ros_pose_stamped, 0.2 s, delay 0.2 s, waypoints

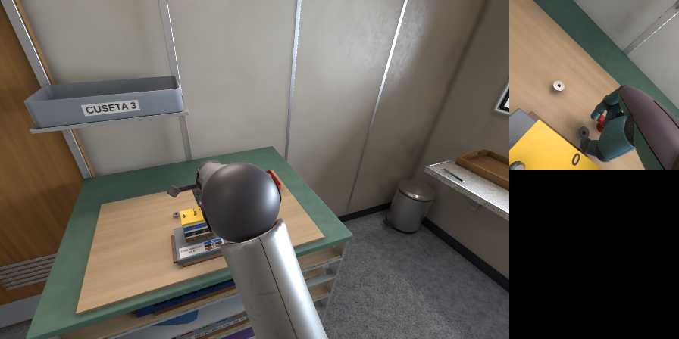R 675 78 51, 0 0 -100, 99 14 0, 20, tips 15 23 125, 15 71 126, 6 44 74, -10 40 66, -22 39 59. Base. Camera 26 124 625, 79 -29 -55, -34 -94 0
pose: {position: {x: 0.6749, y: 0.0780, z: 0.0510}, orientation: {x: 0.656, y: 0.755, z: -0.001, w: 0.001}}
gripper: {position: 0.0197}
thumb: {thumb_x: 0.0150, thumb_y: 0.0226, thumb_z: 0.1248}
index: {index_x: 0.0150, index_y: 0.0709, index_z: 0.1256}
middle: {middle_x: 0.0060, middle_y: 0.0436, middle_z: 0.0743}
ring: {ring_x: -0.0100, ring_y: 0.0401, ring_z: 0.0664}
little: {little_x: -0.0216, little_y: 0.0393, little_z: 0.0592}
base: {forward: 0.0000, left: 0.0000, turn_left: 0.000}

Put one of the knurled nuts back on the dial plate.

pose: {position: {x: 0.6742, y: 0.0756, z: 0.0512}, orientation: {x: 0.464, y: 0.886, z: 0.000, w: 0.001}}
gripper: {position: 0.0198}
thumb: {thumb_x: 0.0149, thumb_y: 0.0225, thumb_z: 0.1248}
index: {index_x: 0.0147, index_y: 0.0713, index_z: 0.1257}
middle: {middle_x: 0.0058, middle_y: 0.0436, middle_z: 0.0742}
ring: {ring_x: -0.0096, ring_y: 0.0402, ring_z: 0.0663}
little: {little_x: -0.0214, little_y: 0.0393, little_z: 0.0590}
base: {forward: -0.0002, left: -0.0001, turn_left: -0.001}
